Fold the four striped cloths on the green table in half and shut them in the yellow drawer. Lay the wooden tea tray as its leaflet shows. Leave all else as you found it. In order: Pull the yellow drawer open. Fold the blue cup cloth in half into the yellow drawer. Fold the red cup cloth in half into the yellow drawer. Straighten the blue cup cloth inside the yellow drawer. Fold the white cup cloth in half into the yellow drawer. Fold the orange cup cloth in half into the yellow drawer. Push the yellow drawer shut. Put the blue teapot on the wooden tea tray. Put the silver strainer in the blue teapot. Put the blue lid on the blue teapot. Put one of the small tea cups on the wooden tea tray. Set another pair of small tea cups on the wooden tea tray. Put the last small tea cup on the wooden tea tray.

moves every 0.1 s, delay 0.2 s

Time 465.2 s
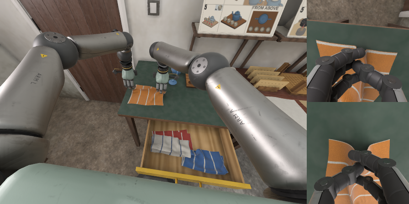C552 R514633383499600498486498401000t500501641i523494643m500517647r477497643e536546311 L462634392500600499514501599000t500500641i523502642m500489648r477503643e430540329

Rm500487496 Lm500513495
Lt500498498i500498501m500511496r500498501
Rr500499500 Lt500503500i500495502m500507497r500495502
L503500499t500507502i500492503m500504498r500492503
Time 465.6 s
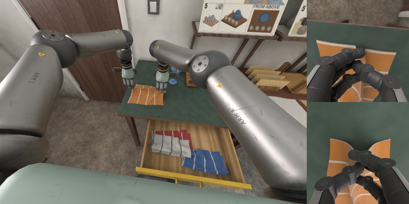C552 R514632384499600498486498401000t500501641i523494643m500518647r477497643e536545311 L462633392500600499514501599000t500500641i523502642m500489648r477504643e429540329

L505500498t500517503i500484503m500493499r500483503
Ri500499500 L507500498t500525503i500479502m500486499r500481502
L507501499501500500500t500524503i500479502m500482500r500481501
L507502499t500517501i500485501r500484501
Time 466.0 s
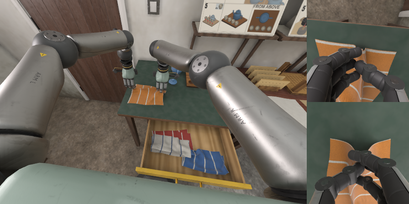C552 R514632384499600498486498401000t500501641i523494643m500518648r477496643e536545310 L463633392500600499514501599000t500506642i523495645m500490647r477496645e430540329

L506503499m500493500
L505503499t500504500r500494500
L504504499t500501500
L503505499
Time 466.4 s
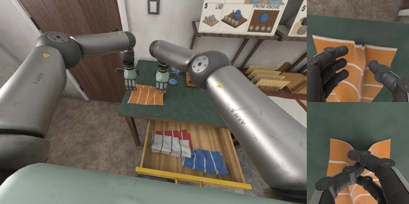C552 R514632384499600498486498401000t500502641i523494643m500518648r477496643e536545310 L466635392500600500514500599037t500528645i523475647m500473647r477476647e432541329

L503507499m500501500
L502508499t500499500
L502508498
L501508498
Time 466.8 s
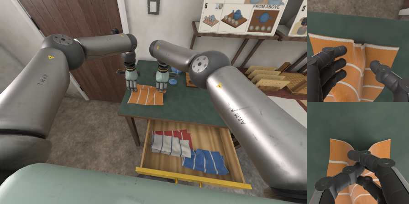C552 R514632384499600498486498401000t500502641i523493643m500518648r477496643e536545310 L467637393500600500514500599039t500529645i523473647m500473647r477474647e434543330

L501507498
L500507498
L500507498
L501506498
